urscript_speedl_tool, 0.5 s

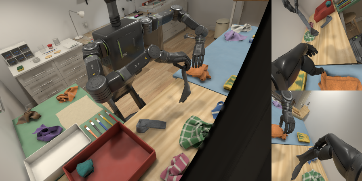R 183 503 743, 39 92 7, 90 -40 15, 0, tips 16 44 121, 22 59 125, 4 58 124, -13 55 122, -28 57 110. L 323 650 985, -3 100 -7, 39 7 92, 60, tips 15 -9 124, 21 -84 125, 4 -84 125, -13 -85 122, -28 -87 109. Base. Camera 1619, -11 64 76, 99 17 0

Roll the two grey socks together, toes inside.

speedl(in_tool([0.068, 0.146, 0.064, -0.04, 0.06, -0.16]), a=5) # right
rq_move(255) # right
set_thumb([0.000, 0.000, 0.000]) # right
set_index([0.000, 0.000, 0.000]) # right
set_middle([0.000, 0.000, 0.000]) # right
set_ring([0.000, 0.000, 0.000]) # right
set_little([0.000, 0.000, 0.000]) # right
speedl(in_tool([0.000, 0.000, 0.000, 0.00, 0.00, 0.00]), a=5) # left
rq_move(96) # left
set_thumb([0.000, 0.000, 0.000]) # left
set_index([0.000, 0.000, 0.000]) # left
set_middle([0.000, 0.000, 0.000]) # left
set_ring([0.000, 0.000, 0.000]) # left
set_little([0.000, 0.000, 0.000]) # left
set_base([0.000, 0.000, 0.000])
